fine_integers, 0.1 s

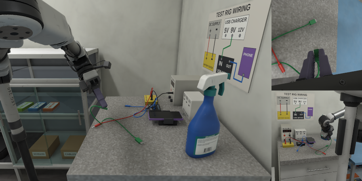R 584 59 129, 51 -40 -77, 30 -75 59, 11. Base. Camera 737 -463 373, -6 94 -34, 100 6 0
58418,5927,12912,24599,6054,5673,1071,0,0,0

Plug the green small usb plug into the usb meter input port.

59267,10078,12880,23001,10120,5061,49,-1,-3,0
